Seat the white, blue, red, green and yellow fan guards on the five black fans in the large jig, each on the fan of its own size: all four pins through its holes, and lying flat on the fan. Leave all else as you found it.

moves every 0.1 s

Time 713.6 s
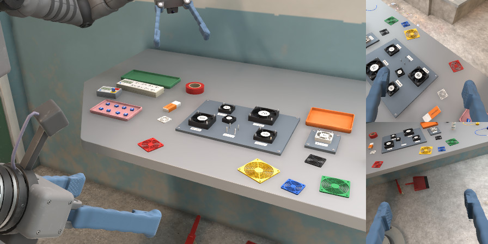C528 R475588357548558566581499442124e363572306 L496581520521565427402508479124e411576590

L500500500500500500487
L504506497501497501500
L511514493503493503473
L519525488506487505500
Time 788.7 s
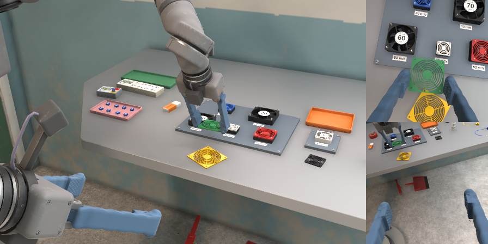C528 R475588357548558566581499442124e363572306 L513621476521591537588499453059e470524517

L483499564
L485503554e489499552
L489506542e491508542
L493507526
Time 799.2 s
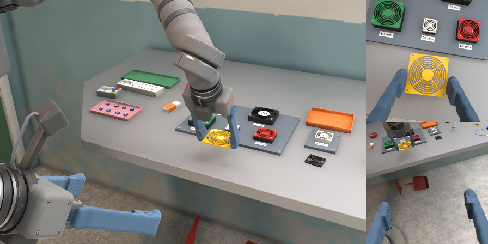C528 R475588357548558566581499442124e363572306 L519622461520590539589500455068e471530503

L543495555
L543497555
L543497555500501499500
L543498555
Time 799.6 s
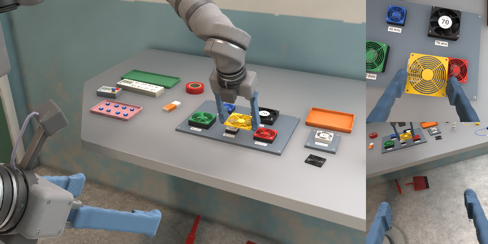C528 R475588357548558566581499442124e363572306 L534620479519590540589501455068e472531514

L542497554500501499500
L540498551
L533502543500501499500
L526506534
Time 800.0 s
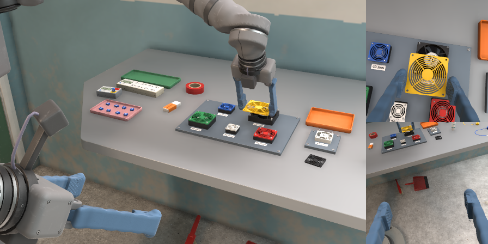C528 R475588357548558566581499442124e363572306 L546620495520590539589500454068e472534520

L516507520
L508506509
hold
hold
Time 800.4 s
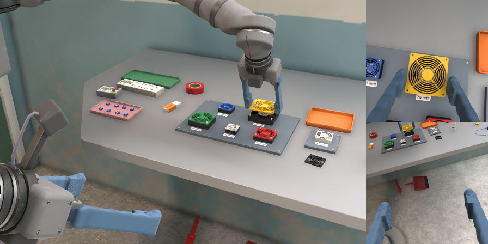C528 R475588357548558566581499442124e363572306 L551622502521590539588500453068e472537520

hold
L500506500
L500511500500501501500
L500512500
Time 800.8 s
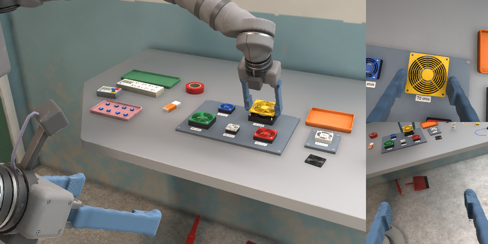C528 R475588357548558566581499442124e363572306 L551624502521590539588500453068e472538520

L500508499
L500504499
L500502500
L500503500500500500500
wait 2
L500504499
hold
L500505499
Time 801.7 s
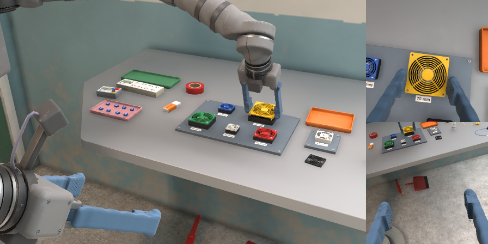C528 R475588357548558566581499442124e363572306 L551625502521590539588500453068e472539519

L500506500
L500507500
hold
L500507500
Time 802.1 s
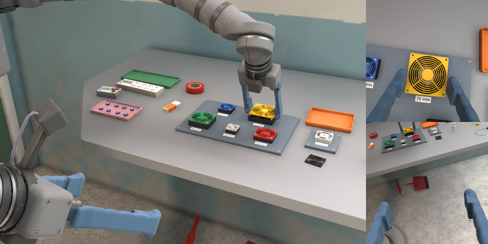C528 R475588357548558566581499442124e363572306 L552626502521590539588500453068e472539520

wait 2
L500502500500500500500
L500498500
hold
L499498500
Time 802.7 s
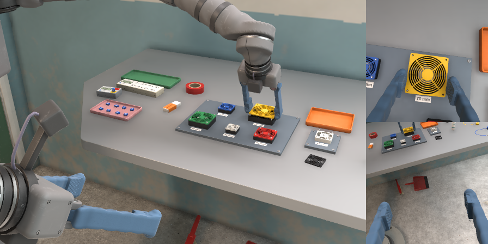C528 R475588357548558566581499442124e363572306 L552625502521590539588500453068e472539520

L499500500
hold
L500502500
hold
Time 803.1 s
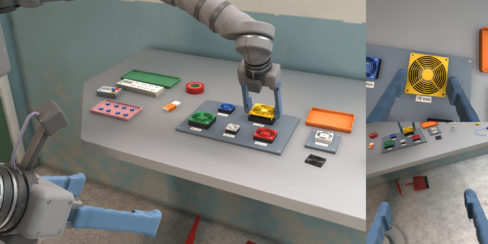C528 R475588357548558566581499442124e363572306 L551626502521590539588500453068e472539520

L500502500
L499501500
L499501500
L500501499
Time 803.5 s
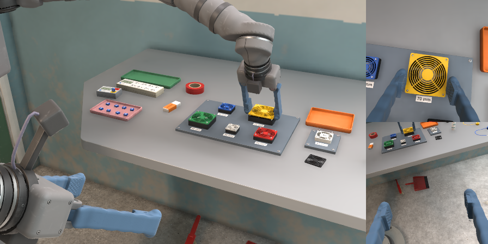C528 R475588357548558566581499442124e363572306 L551626502521590539588500453068e472539520

hold
L501502499
L500502500
L500503500
